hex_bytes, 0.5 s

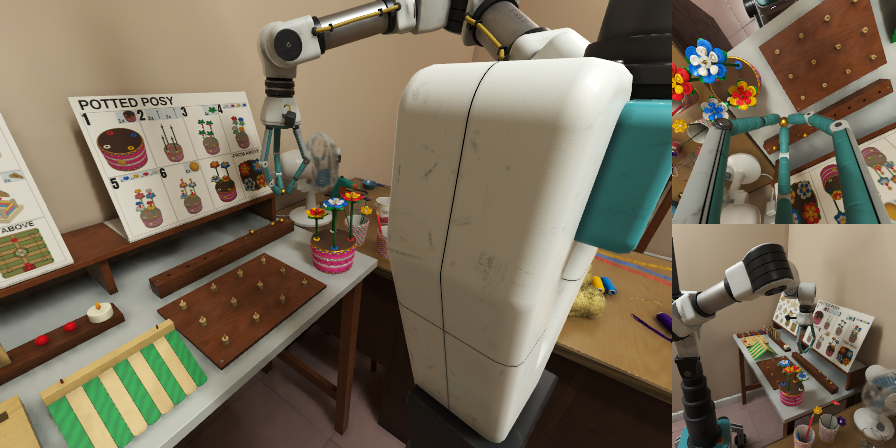R -115 258 679, -1 100 1, -99 -1 13, 12, tips 0 -13 200, 10 7 201, -10 7 201. Base. Camera 459, 2 45 89, 100 -4 0

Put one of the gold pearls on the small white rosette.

8EC3316DE7FD7F972FFFF800800800800800800800800800800800800
